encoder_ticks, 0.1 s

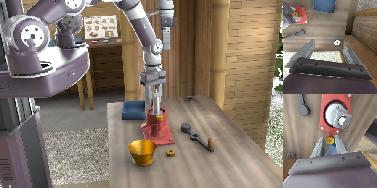R joints -42 56 12 83 1 29 -83, 398 119 126, 0 1 -100, -82 -57 0, 36. L joints 18 22 19 91 0 48 -18, 454 321 318, 0 0 -100, 0 100 0, 94. Torso joints 829. Base. Camera 453 -956 552, -9 93 -35, 100 8 -5
1569,2682,2185,2991,2059,2381,1100,36,2255,2294,2266,3082,2043,2599,1844,94,829,0,0,2048

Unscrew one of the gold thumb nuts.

1568,2679,2190,2990,2057,2378,1449,36,2255,2294,2266,3082,2043,2599,1844,94,829,0,0,2048
